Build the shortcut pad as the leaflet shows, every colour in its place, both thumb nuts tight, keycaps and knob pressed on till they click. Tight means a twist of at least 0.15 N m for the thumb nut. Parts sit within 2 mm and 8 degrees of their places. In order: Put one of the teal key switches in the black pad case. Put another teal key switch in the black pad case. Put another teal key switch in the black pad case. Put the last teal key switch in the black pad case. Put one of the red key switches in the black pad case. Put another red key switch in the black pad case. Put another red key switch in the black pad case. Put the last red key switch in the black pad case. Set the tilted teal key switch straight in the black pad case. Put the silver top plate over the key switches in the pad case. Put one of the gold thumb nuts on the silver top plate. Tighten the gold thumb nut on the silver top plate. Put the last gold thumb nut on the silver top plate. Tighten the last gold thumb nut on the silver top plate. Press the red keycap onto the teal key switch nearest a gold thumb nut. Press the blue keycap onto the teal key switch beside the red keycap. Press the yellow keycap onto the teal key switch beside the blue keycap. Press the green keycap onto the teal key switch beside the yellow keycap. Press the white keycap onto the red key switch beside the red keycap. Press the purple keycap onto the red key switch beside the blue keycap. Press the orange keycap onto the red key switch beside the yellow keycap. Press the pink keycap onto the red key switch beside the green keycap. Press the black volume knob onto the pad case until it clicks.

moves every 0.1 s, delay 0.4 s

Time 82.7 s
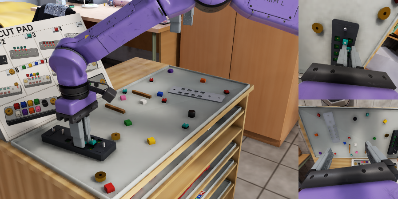C527 R526555477500600500456500410094e589518529 L460612412503600498453500412012e533520414

L500483500
L500481500
L500485500
hold
hold
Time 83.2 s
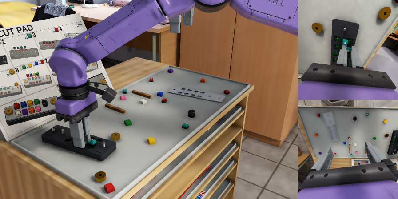C527 R526555477500600500456500410094e589518529 L460612412503600498453500412012e533519414

hold
hold
hold
L501505500
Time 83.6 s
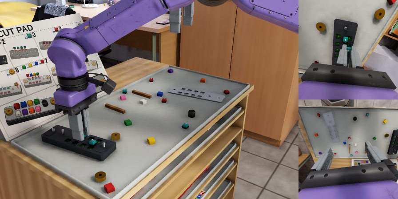C527 R526555477500600500456500410094e589518529 L460606412503600498453500412012e534516414

L500511500
L500515500
L500514500
L500512500
L500510500
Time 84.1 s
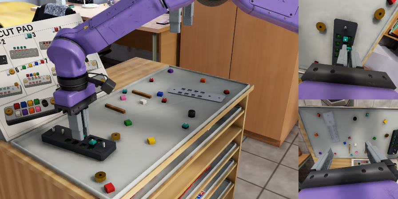C527 R526555477500600500456500410094e589518529 L460607412503600498453500412012e534516414

hold
hold
hold
L500503500500499500514
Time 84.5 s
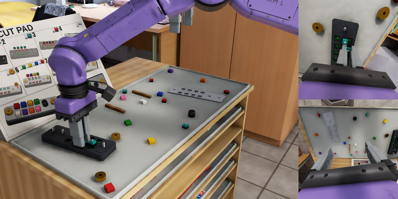C527 R526555477500600500456500410094e589518529 L460611412503600498453500412012e533519414

L500503500500499500509
hold
L500501500
hold
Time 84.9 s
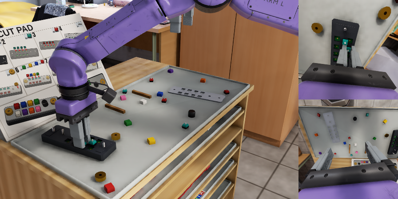C527 R526555477500600500456500410094e589518529 L460612412503600498453500412015e533520414

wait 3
R501502507 L500490500
R503504515 L501480501
R506506528 L506471503500501500500
R509508538 L515469507500502500507e515470511
R511509545 L531473514500503500500e524460518
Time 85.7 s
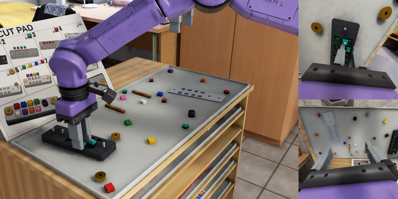C527 R526555477500600500456500410094e589518529 L460613412503600499454500411021e533520414

R511510545 L546479521500504501500
R509509539 L559486526500505501500
R507507529 L566490528500505500500
R505504517 L570494528500505500500
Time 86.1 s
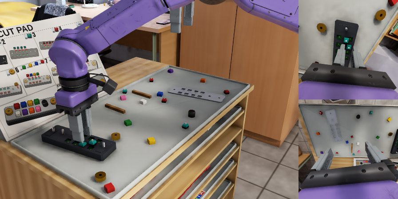C527 R527557484500600500456500410094e591519536 L461606413503600499453500412028e535514415

L570497528500505500500
L570500529500505500500
L570502529500505500500e543472511
L570505529501506499500e538474502
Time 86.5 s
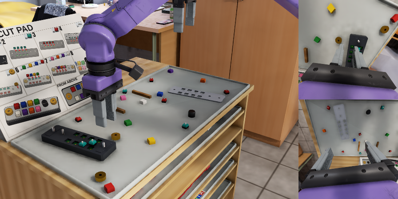C527 R530560497500600500456500410094e597521546 L477600420501600499449500414028e547499422

L570508529501506499500e533477496
L566514527501506499500e524483494
L558519525501505500500e517490498
L543524519e505498502
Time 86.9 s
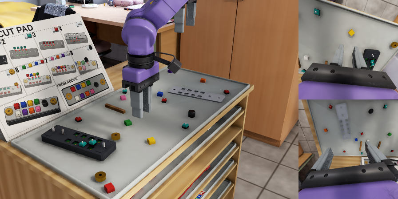C527 R531560499500600500456500410094e598522547 L500599429500600499444499417028e562488428

L527524512500503500500
L513518506
R499500500 L505510502
hold
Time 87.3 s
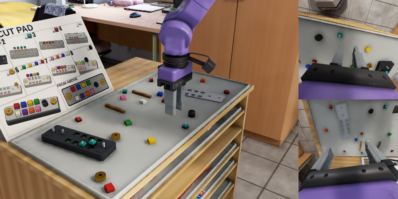C527 R531560499500600500456500410094e598522547 L521603438500600500439499421028e571482427

hold
hold
hold
L499507500
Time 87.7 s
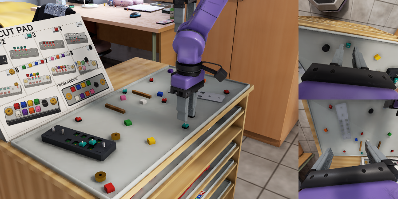C527 R531560499500600500456500410094e598521547 L528610441500600499437499422028e570483429

L498514500501499500500
L499518500
L499517500
L500512500
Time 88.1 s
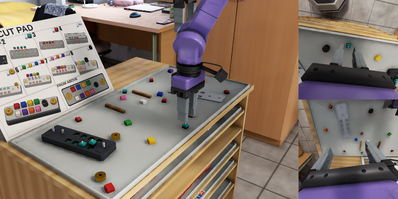C527 R531560499500600500456500410094e597521547 L528610441500600499437499422028e570483429

hold
hold
hold
L500500500500500500472
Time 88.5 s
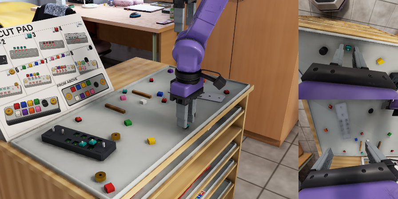C527 R531560499500600500456500410094e597521547 L527615441500600500438500422028e566486429

hold
hold
hold
hold
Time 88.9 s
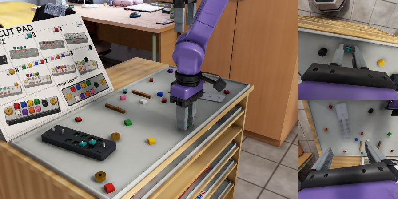C527 R531560499500600500456500410094e597521547 L528616441500600500438500422027e565487430

hold
L500490500
L497479499
L487468495500498500500
L475463490499497500500
L459466485500496500500
L446472480500496500500
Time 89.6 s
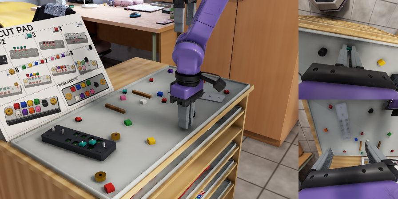C527 R531560499500600500456500410094e597521547 L527616441500600500438500422012e565486430

L437481477500496500500
L433488475499496500500
L432493474499495500500
L432496474499495500500
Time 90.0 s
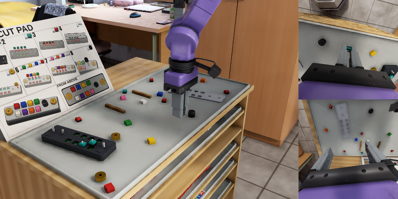C527 R531560499500600500456500410094e597521547 L521605439500600500440500420012e569482426

L432499474500495501500
L431501474500496501500
L431503474500495501500
L432505475500495501500
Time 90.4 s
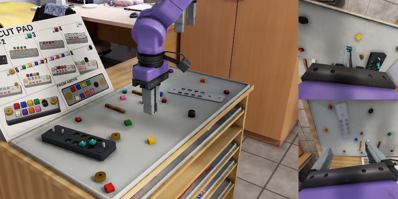C527 R531560499500600500456500410094e598521547 L500600431501600500443500418012e559486421

L435508476500495501500
L440512478500496501500
L455516483500497501500
L470518489
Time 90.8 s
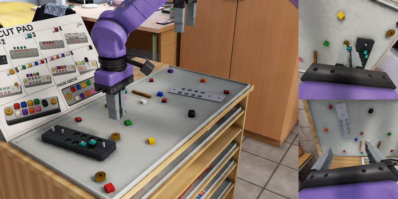C527 R531560499500600500456500410094e598521547 L478599423501600500448501415012e546497416

L485514495
hold
hold
hold
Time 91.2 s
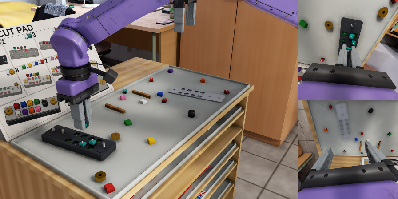C527 R531560499500600500456500410094e598521547 L459603416501600500452500412012e535514410

hold
L500506501
L500511502500499501500
L500514501
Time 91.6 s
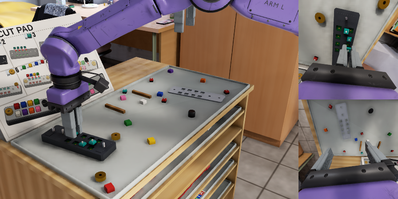C527 R531560499500600500456500410094e597521547 L455606415500600500453500412012e532520409

L500514501
L500512500500500500500
L500510500
L500507500
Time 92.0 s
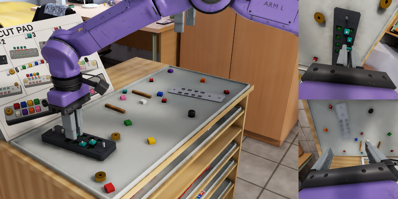C527 R531560499500600500456500410094e597521547 L455608415500600500453500412012e532520409

hold
hold
hold
L500501500500500499515
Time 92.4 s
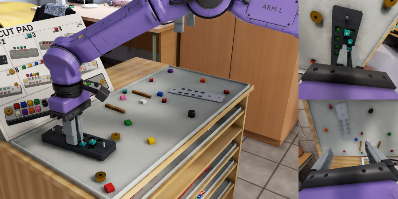C527 R531560499500600500456500410094e597521547 L455612415500600500453500412012e531523410

L500501500500500499509
hold
L500500500
hold
hold
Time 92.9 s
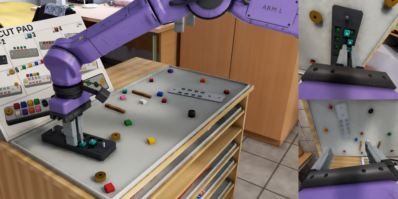C527 R531560499500600500456500410094e597521547 L455612415500600500453500412014e531523410

L500489500
L501477500
L505461500e511470503
L510452499e515462504
L515455499
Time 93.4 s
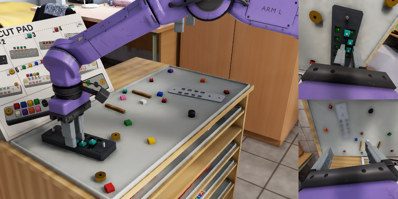C527 R531560499500600500456500410094e597521547 L455613415500600500453500412021e531524410

L518465498500500500500
L515480498
hold
hold
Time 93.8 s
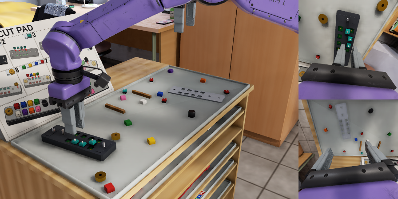C527 R531560499500600500456500410094e597521547 L456601415500600500453500412021e533516410

hold
hold
hold
B500500496
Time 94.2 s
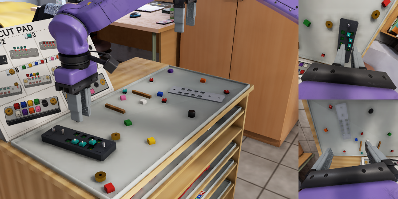C527 R531560499500600500456500410094e597521547 L461594415500600500453500412021e538507411

B500500485
B500500469
R501500502 L500500503 B500500452
B500500439
R502500503 L501499503 B500500431
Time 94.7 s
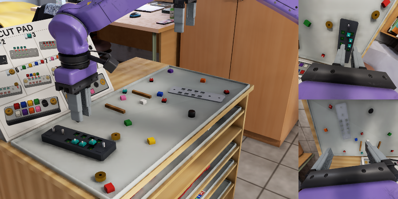C527 R531560499500600500456500410094e598521547 L460594415500600500453500412021e538507411

L501499502 B500500427
B500500426
B500500430
B500500439
